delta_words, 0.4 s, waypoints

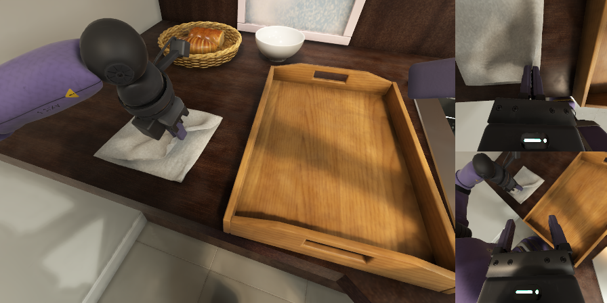R 133 66 118, -51 53 67, 85 17 51, 57. L -88 276 292, 17 93 32, 88 1 -48, 2. Camera 349, 0 75 66, 100 0 0

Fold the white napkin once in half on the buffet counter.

R left 25 down 42 away 37 tipnear 7 cw 6 tipright 13 close 8 L left 3 up 31 away 27 tipaway 5 cw 17 tipleft 7 close 2
